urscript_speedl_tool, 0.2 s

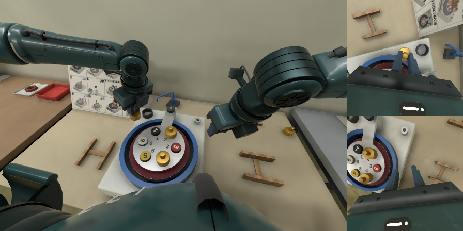R 125 281 223, -11 94 33, 96 1 29, 34. L -142 309 338, -26 94 22, 63 -1 78, 15. Base. Head 12 45. Camera 1267, 0 71 71, 100 0 0

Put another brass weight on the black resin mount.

speedl(in_tool([0.005, 0.238, 0.023, -0.14, 0.00, 0.39]), a=5) # right
rq_move(176) # right
speedl(in_tool([-0.195, 0.000, -0.118, 0.16, 0.00, -0.43]), a=5) # left
rq_move(255) # left
set_base([0.000, 0.000, 0.00])
set_head([0.00, 0.00])
